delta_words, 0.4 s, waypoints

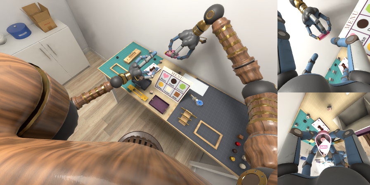R 258 541 605, -37 92 10, -61 -16 -78, 61, tips 0 -42 178, 38 1 178, 1 39 178, -40 -1 178. L 97 562 528, 87 -11 48, 49 28 -83, 72, tips 0 46 179, 144 0 159, 0 -46 179, -145 0 159. Camera 790, 0 88 47, 100 0 0

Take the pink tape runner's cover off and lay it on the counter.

R left 54 up 17 near 33 tipaway 7 ccw 22 tipleft 10 close 15t500523490i467497484m498467484r534503483 L right 24 up 11 away 8 tipaway 6 cw 3 tipright 4 open 1t500500500i502500499m500500500r498500499
